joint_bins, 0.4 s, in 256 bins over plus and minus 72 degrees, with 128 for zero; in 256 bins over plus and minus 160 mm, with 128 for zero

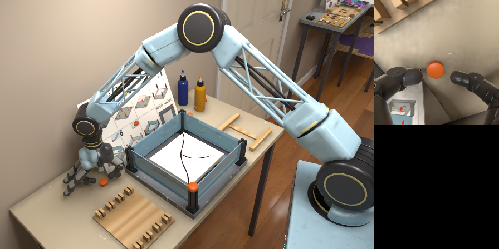R joints 18 55 27 87 -31 45 -19, 816 3 22, 1 1 -100, 76 65 1, 42, tips 0 -34 158, 30 124 157, 0 31 160, -30 123 159. Torso joints 551. Base. Camera 251 622 897, 27 -73 -62, -94 -35 0

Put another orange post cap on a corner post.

127 130 127 128 127 126 128 70 128 128 128 128 128 128 128 128 128 128 128 128 128 128 128 128
